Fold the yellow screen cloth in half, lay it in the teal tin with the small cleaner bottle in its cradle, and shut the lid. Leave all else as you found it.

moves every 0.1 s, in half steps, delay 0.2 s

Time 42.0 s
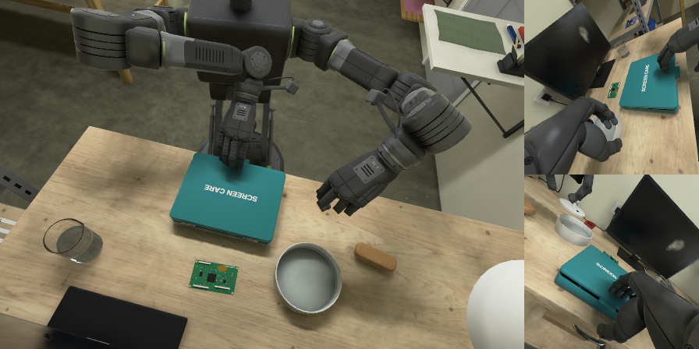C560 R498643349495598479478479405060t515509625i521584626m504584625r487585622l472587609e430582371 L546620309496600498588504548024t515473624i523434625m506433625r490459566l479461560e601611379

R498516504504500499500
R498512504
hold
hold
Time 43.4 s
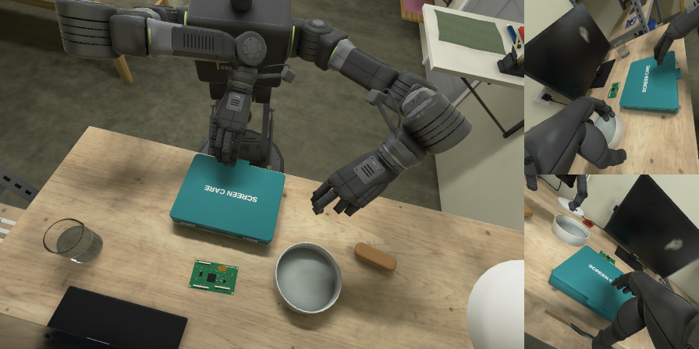C560 R493634351496598483478483404096t515490624i521604624m504606625r487603621l472600605e423578374 L546620309496600498588504548066t515494625i523412625m506412625r490459566l479461560e601611379

R413452516l500502499 Li500492499
R421456513
R438466512
R458476507
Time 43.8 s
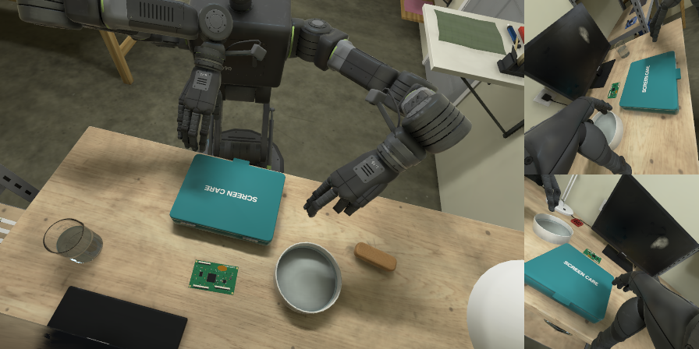C560 R475624353497598483478483404096t515488623i521606624m504607625r487607621l472604602e404572385 L546620309496600498588504548096t515511623i523394624m506394625r490459566l479461560e601611379

R477486504
hold
R497498503
hold
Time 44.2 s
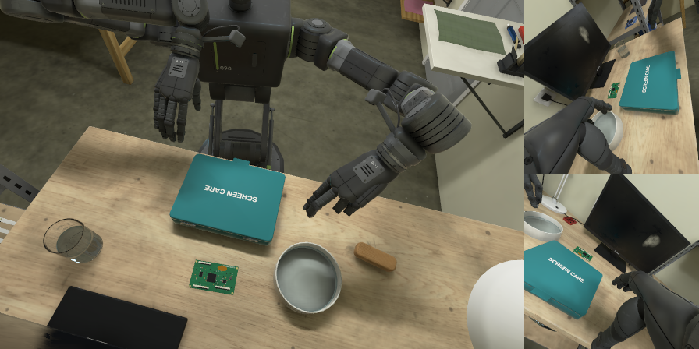C560 R466619355496599483478483404096t515488623i521606624m504607625r487607621l472604602e394573391 L546620309496600498588504548096t515512623i523395624m506394625r490459566l479461560e601611379

hold
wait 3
R500498500
hold
hold
